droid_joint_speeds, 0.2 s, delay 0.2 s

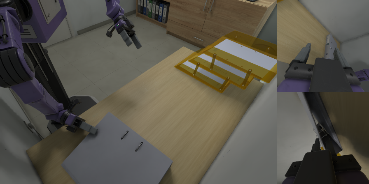R joints 84 61 7 108 -75 112 61, 365 -486 47, 91 -35 -23, -5 44 -90, 22. L joints 118 7 46 101 -25 23 -1, 538 -141 280, 48 -76 -43, -51 -64 57, 80. Torso joints 796. Camera 554 -843 698, 1 68 -74, 100 0 1

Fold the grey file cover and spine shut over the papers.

[-0.15, 0.11, 0.04, 0.38, -0.45, 0.51, -0.56, 0.36, 0.00, 0.01, 0.00, 0.00, -0.01, 0.00, 0.00, 0.15, 0.000]
